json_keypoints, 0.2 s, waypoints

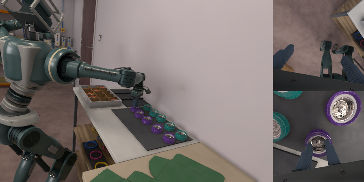R 441 -468 39, 0 0 -100, -100 -2 0, 28. L 358 302 301, 0 0 -100, 0 -100 0, 110. Base. Camera -597 -900 499, 88 37 -30, 43 -89 15
{"right": {"points": [441.7, -468.0, 159.1, 465.5, -468.0, 39.1, 417.1, -468.8, 39.2]}, "left": {"points": [358.2, 302.3, 420.8, 358.3, 237.2, 300.9, 358.2, 367.2, 300.7]}, "base": [0.0, 0.0, 0.000]}

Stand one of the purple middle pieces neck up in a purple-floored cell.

{"right": {"points": [442.2, -466.0, 186.1, 468.3, -466.0, 66.1, 415.2, -466.8, 66.2]}, "left": {"points": [358.5, 302.0, 420.6, 358.5, 236.8, 300.7, 358.4, 366.8, 300.6]}, "base": [0.1, 0.1, 0.000]}
